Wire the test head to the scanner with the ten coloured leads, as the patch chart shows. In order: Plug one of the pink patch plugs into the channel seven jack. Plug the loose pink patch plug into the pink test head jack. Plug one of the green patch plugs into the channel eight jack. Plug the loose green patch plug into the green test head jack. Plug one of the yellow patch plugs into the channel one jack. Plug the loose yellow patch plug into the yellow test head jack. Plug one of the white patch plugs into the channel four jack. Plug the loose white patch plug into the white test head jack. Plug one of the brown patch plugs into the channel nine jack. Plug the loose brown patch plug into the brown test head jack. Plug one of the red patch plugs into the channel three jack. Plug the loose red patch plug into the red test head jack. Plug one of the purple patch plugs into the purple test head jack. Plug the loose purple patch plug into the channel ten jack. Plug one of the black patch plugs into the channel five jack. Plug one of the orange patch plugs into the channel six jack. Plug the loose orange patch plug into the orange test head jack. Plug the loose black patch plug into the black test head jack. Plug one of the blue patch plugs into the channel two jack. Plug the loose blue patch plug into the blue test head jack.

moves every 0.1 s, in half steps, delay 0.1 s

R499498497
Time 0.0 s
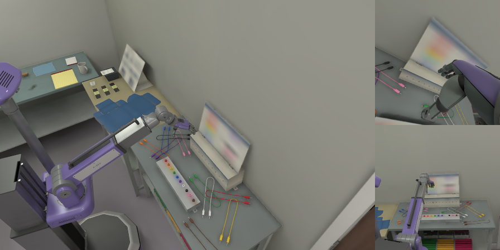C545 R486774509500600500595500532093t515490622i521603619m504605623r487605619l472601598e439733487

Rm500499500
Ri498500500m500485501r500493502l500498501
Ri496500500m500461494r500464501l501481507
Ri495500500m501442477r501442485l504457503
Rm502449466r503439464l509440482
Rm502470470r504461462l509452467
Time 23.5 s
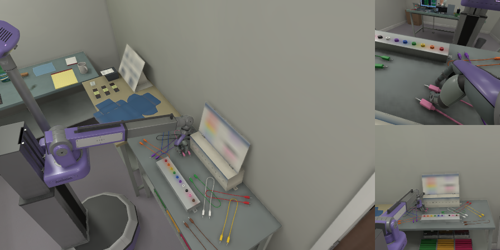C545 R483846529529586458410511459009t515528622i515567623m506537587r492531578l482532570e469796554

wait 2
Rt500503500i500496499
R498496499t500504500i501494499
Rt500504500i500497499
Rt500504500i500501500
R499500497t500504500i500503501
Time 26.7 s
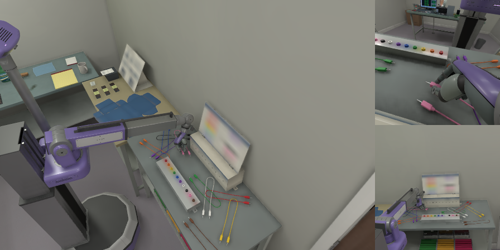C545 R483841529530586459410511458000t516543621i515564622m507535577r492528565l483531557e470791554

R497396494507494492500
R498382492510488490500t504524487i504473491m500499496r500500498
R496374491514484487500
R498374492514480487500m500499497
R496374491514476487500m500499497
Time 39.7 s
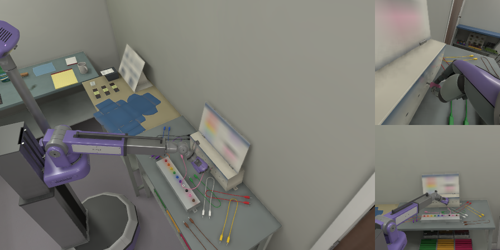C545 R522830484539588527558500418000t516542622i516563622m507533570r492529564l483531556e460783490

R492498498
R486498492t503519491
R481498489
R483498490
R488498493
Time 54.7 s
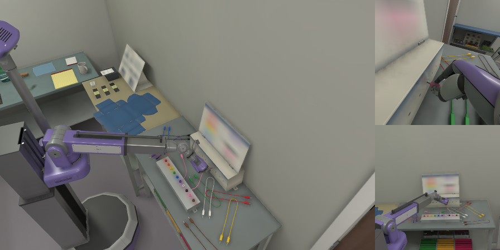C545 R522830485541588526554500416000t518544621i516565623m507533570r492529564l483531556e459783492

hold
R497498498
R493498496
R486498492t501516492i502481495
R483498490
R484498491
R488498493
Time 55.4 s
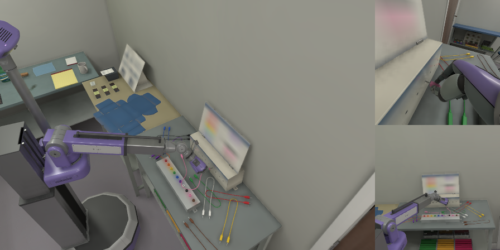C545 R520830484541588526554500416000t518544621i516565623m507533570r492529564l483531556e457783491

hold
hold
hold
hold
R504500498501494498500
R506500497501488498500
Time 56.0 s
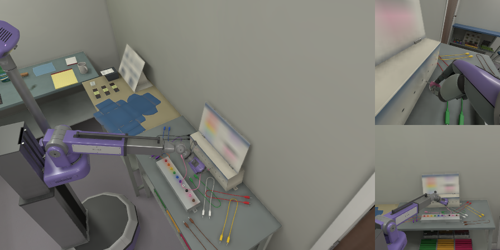C545 R519830483541588526554500416000t518544621i516565623m507533570r492529564l483530556e456783490

R509502496501486498500
R509500501501492498500
R508498502
R508496507
R509498505
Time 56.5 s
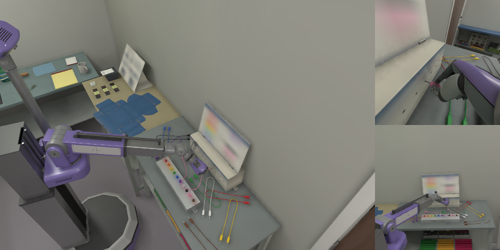C545 R521831484540587530560500420000t518544621i516565623m507533570r492529564l483531556e457784488

R509498505
R507498504
R507498504
R498498499
hold
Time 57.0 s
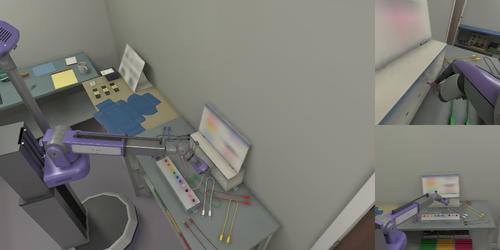C545 R523831484540587529560500420000t515544621i515565623m507533570r492529564l483531556e459784489

hold
hold
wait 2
R497500498
R491500495
R486498492
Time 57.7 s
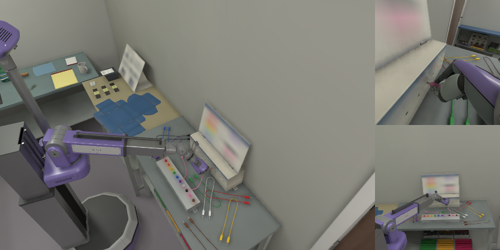C545 R522831484540587530560500420000t516543621i516565623m507533570r492529564l483530556e458784489

R483498490
R484498491t501516493
R488498493
hold
hold
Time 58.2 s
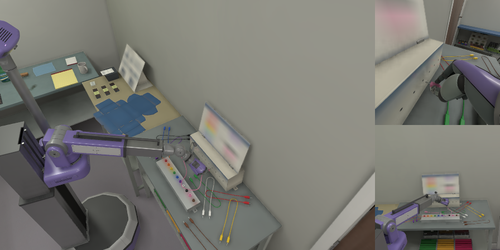C545 R519831483540587530560500420000t516543621i516565623m507533570r492529564l483531556e455784487

R498498499
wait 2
R500498500500504500500
R504496505500510500500
R507494508500514500500
R507496508500510500500
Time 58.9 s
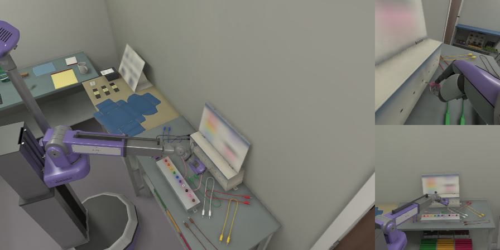C545 R520831483541587528556500417000t516543621i516565623m507533570r492529564l483530556e456784488

R506498506
R507498504
R507498504
R509498505
R509498505
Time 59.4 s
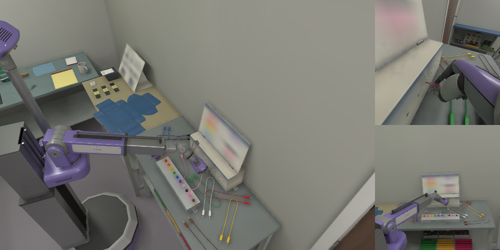C545 R522831484542587526554500416000t516543621i516565623m507533570r492529564l483531556e458784491

R507498504
R506498506
R497500501
R497500498
R497500498
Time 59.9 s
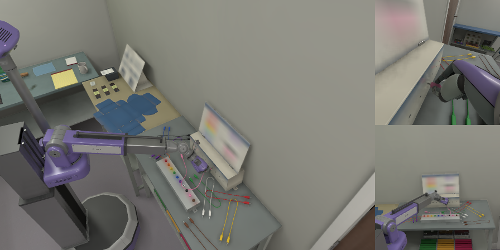C545 R523830485542587526554500416000t515543621i515565623m506533570r492529564l483531556e460784492

hold
hold
hold
R501500503t505525487i505471490m500500501r500500499
R502500504t506530482i506466486
R506500506t506530482i507465486m501500500
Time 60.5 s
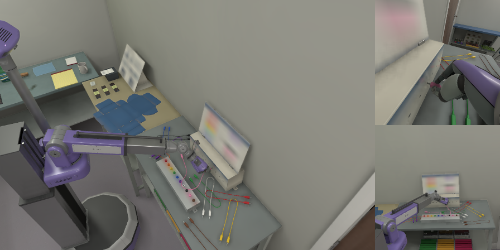C545 R522831485542587526554500416000t515543621i515565623m506533570r492529564l483531556e459784492

R508498507t506530482
hold
hold
R502500501
hold
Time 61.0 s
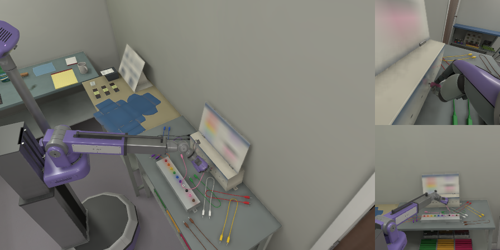C545 R523830486542587526554500416000t516544621i515564622m507533570r492529564l483531556e460784492

hold
hold
R504500505
R507502508
R509502512501500498500
R508502514
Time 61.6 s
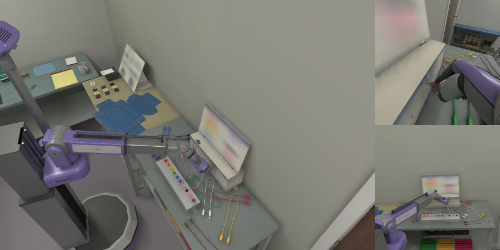C545 R524831486542587526554500416000t515544621i515564622m507533570r492529564l483531556e461784493

R509502512
R510504510
R511502509
hold
R509502508
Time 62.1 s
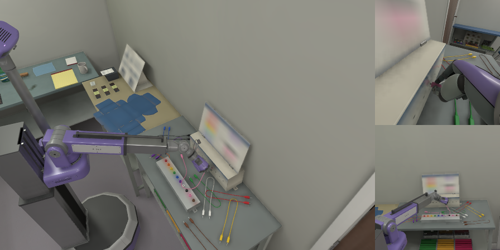C545 R524831486542587526553500415000t514545621i515565623m507533571r492529564l483531556e461784493

hold
hold
R503502502t506523488i505472491
R502502501t502508497i501490498r500500499
R500502500t499500500i500501500r500500501
Rt499500500r499500500
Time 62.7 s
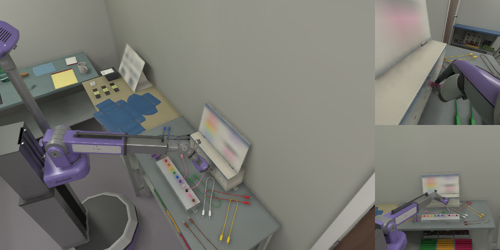C545 R525831487542587526553500415000t515544621i515565623m507533571r492529564l483531556e461784493

Rt500499500r500500499
R501500498i500499500r500500499
Rt500497499i500502500
R498498499t500490499i500506500m500500504r500500503l500500502
Rt500482500i500508500m499501506r500499505l500500505
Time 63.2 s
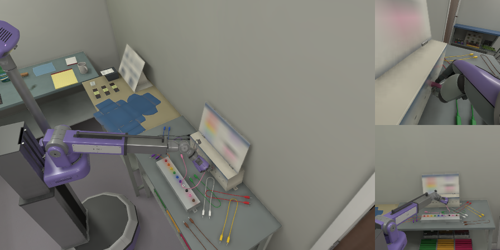C545 R525831487542587527554500416000t515541621i515568623m507533570r492529564l483530557e462785493

Rt500486501i500505500m499502511r499501509l500501510
Rt500492501i500501500m499501505r499501506l500501506
R497494498t500501501i500498500m499503510r499503508l500502509
R493488496i500496500m500502507
R487478495498500499500m500502506
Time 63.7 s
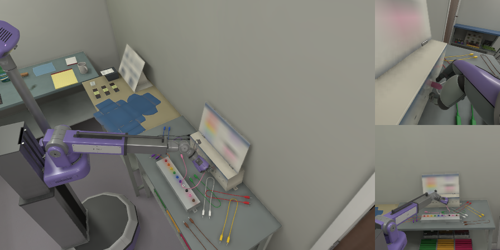C545 R525831487542587527554500416013t515526622i515574623m506534581r492530574l482531566e461784493

R476466498497498494500i500496500
R462464506491492483500i500496500
R445474519484482472500
R435490532480470463500t500506498i500495499m500500499r500500499
R434504538480458458500t500500499i500499500m500500501
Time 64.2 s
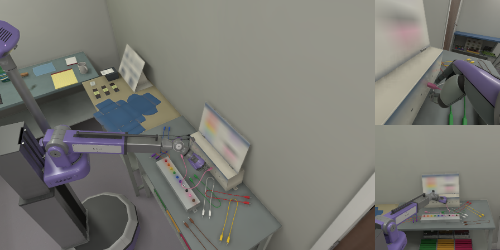C545 R518824488550584524558489419009t515528622i515568623m506536586r491531578l482532570e450783494

R444510537485454466500t500499500
R461510528491464479500m500500501
R474506517496474491500
R482502511499480495500
R484502507498480496500
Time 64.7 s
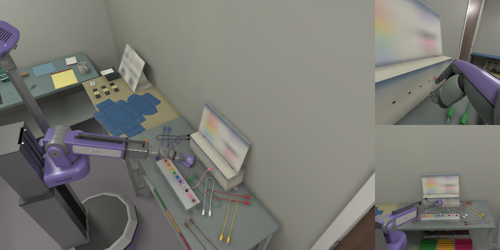C545 R506825496560573532574465443008t515529622i515567623m506536587r491531578l482532570e431793491

R484502507499480495500
R486500508497482494500
R484500512498478496500
R476504518496466502500
R465508524495454509500
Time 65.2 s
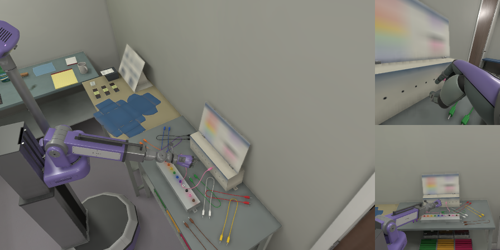C545 R503826499557571540581460457008t515529622i515567623m506536587r491531578l482532570e427795486

R457512530492442518500
R452512535486436529500
R454508540482438536500
R452514544476444546500
R453520545473454547500
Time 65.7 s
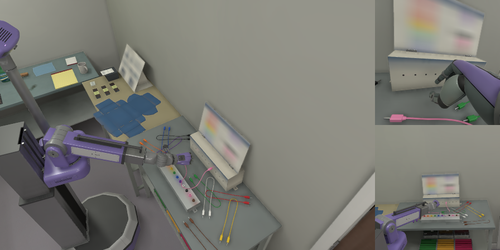C545 R493828506528581552595470496008t515529622i515567623m506536587r491531578l482532570e430789478

R461530544474466541500
R472534537481476528500
R484532528491488516500
R494522515497496505500
R498510508
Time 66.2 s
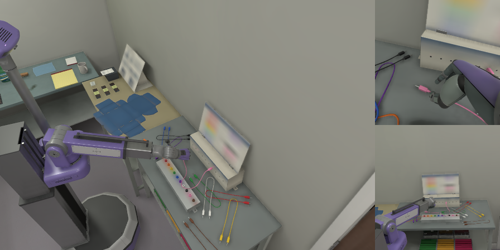C545 R482837516484591538596505529008t515529622i515567623m506536587r491531578l482532570e440785485

R499502502
hold
hold
R498500503
R497502510
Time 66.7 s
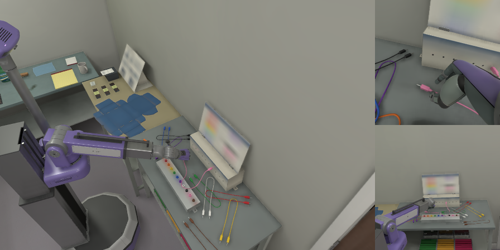C545 R482838517483591537595505529008t515529622i515567623m506536587r491531578l482532570e440787486

R494508518
R493512524500498500500
R492520525
R492522521
R496518511
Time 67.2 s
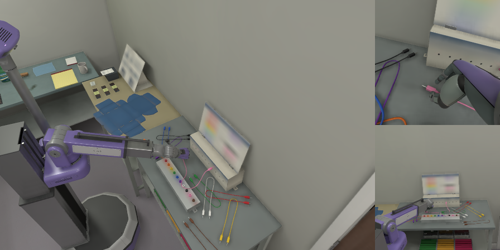C545 R480841522483591537595505530008t515529622i515567623m506536587r491531578l482532570e439789490

R498512503
R498506499
R498502499
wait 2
R498500499
R498504499502500501500
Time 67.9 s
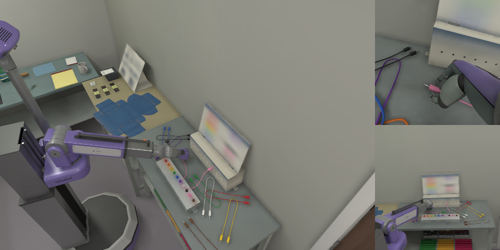C545 R480845524483591537595505530008t515529622i515567623m506536587r491531578l482532570e439792491

R498508499
R498508499
R498506499
R498506499
R499504497501500498500
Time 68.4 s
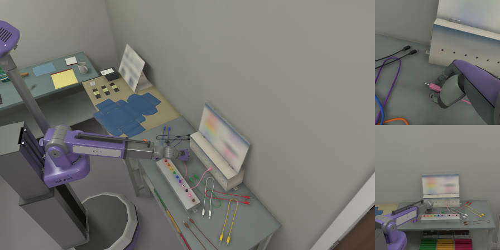C545 R480846524483591538595506530008t515529622i515567623m506536587r491531578l482532570e439793491

R498498499500500500500
hold
R500498500
hold
hold
hold
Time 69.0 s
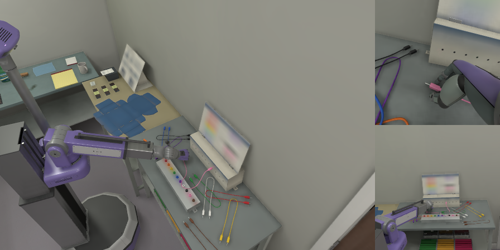C545 R480847524483591538595506530008t515529622i515567623m506536587r491531578l482532570e439794491

Rt500502500i500498500
Rt500505500i500494499
Rt500505500
Rt500505500
Rt500504500i500501500
Rt500504500
Rt500504500
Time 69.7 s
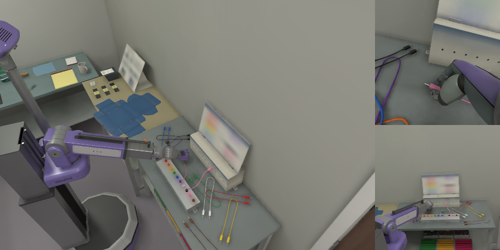C545 R480847524483591538595506530000t515535622i516562622m506536587r491531578l482532570e439794491

Rt500504500i500502500
Rt500505500
Ri499506501
Rt499505500i499506501
Rt500504498i500501500
